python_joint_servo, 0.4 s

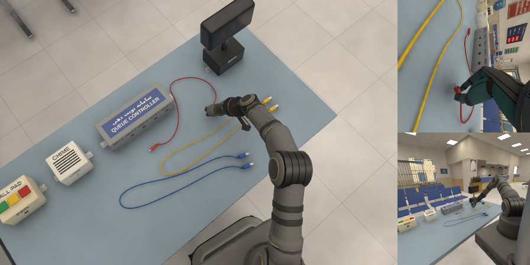R joints 37 54 15 79 50 36 -144, 606 -150 26, 43 -19 -88, 42 91 0, 1, tips 13 29 105, 13 49 107, 5 37 56. Torso joints 531. Base. Camera 190 163 1183, 30 -18 -94, -52 -85 0
arm.servo_j([0.647, 0.949, 0.270, 1.378, 0.879, 0.637, -2.510])
arm.gripper.move(0.001)
arm.move_thumb(0.013, 0.029, 0.105)
arm.move_index(0.013, 0.049, 0.107)
arm.move_middle(0.005, 0.037, 0.056)
torso.move(0.531)
base.move(0.000, 0.000, 0.000)

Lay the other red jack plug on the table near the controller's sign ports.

arm.servo_j([0.819, 0.917, 0.711, 1.702, 1.150, -0.171, -2.489])
arm.gripper.move(0.000)
arm.move_thumb(0.014, 0.040, 0.101)
arm.move_index(0.015, 0.037, 0.103)
arm.move_middle(0.005, 0.037, 0.054)
